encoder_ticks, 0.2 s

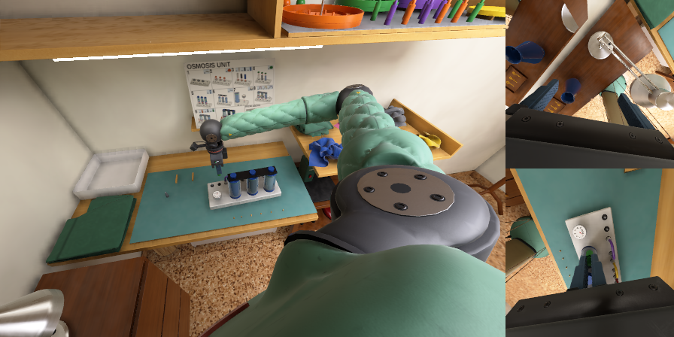R joints 68 64 -87 117 -106 79 -5, 644 -338 216, -1 0 -100, 86 -52 -1, 8. L joints 26 105 -21 134 104 -84 37, 470 496 513, 0 0 -100, 0 -100 0, 110. Torso joints 919. Base. Head -43 46. Camera 118 -53 838, 50 -47 -73, -68 -73 0
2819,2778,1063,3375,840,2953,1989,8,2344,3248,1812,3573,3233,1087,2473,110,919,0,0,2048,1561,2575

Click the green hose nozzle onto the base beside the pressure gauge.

2794,2755,1087,3337,850,2959,2255,0,2344,3248,1812,3573,3234,1087,2473,110,919,0,0,2048,1563,2574
